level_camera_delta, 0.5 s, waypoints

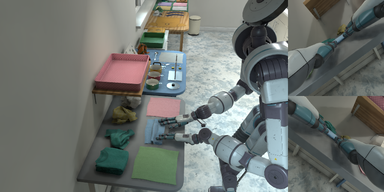R 211 1197 1340, -39 92 6, -92 -39 2, 35, tips 73 128 92, 38 177 119, 6 189 126. L 187 1198 1165, -39 92 4, 89 39 -24, 35, tips 72 -128 92, 38 -177 119, 6 -190 126. Base. Camera 1892, -1 56 83, 100 1 0

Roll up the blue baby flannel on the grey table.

R415376508498493470500t500500500i500500500m500500501 L415377518494506471499t500500500i500501501m500500500 B500500500
